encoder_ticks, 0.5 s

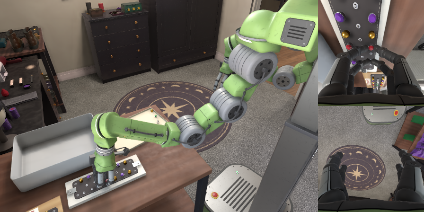R joints -11 -53 93 79 105 165 26, 362 -141 61, 0 0 -100, 0 100 0, 126, tips 18 -74 147, 18 74 147, -18 74 147, -18 -74 147. L joints 67 22 27 71 129 132 50, 287 720 41, 6 25 -97, -97 24 0, 11, tips 19 13 147, 18 -14 147, -18 -8 144, -18 7 144. Torso joints 621. Base. Camera -209 836 705, 63 -51 -59, -65 -76 -4
1922,1443,3102,2946,3241,3924,2343,126,18,-74,147,18,74,147,-18,74,147,-18,-74,147,2815,2298,2350,2854,3519,3547,2615,11,19,13,147,18,-14,147,-18,-8,144,-18,7,144,621,0,0,2048

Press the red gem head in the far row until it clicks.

1922,1443,3103,2947,3241,3924,2343,126,18,-74,147,18,74,147,-18,74,147,-18,-74,147,2813,2294,2370,2856,3498,3577,2595,17,19,16,147,18,-16,147,-18,-14,146,-18,14,146,621,0,0,2048
